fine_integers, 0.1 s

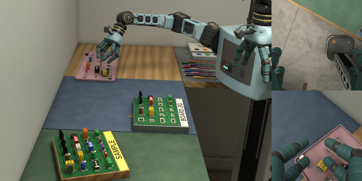R 498 -478 104, 60 28 -75, 42 -91 -1, 25, tips 19 -20 131, 19 21 131, -19 20 132, -19 -20 131. L 403 402 355, 0 0 -100, 0 -100 0, 112, tips 19 66 131, 19 -66 131, -19 -66 131, -19 66 131. Base. Camera 1200 1217 755, -42 -81 -40, -90 44 5
49806,-47826,10414,-27353,-5939,-10272,2452,1872,-2012,13122,1857,2060,13143,-1857,1978,13150,-1857,-2046,13099,40251,40167,35510,31404,0,-17,11170,1857,6608,13105,1857,-6610,13103,-1857,-6609,13103,-1857,6611,13103,0,0,0

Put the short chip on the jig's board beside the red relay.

49152,-54705,10451,-28146,-3337,-11137,2488,1872,-1992,13117,1857,2068,13138,-1857,2012,13159,-1857,-2093,13081,40241,40180,35507,31415,-1,-18,11170,1857,6608,13105,1857,-6610,13103,-1857,-6609,13104,-1857,6611,13103,-9,2,1
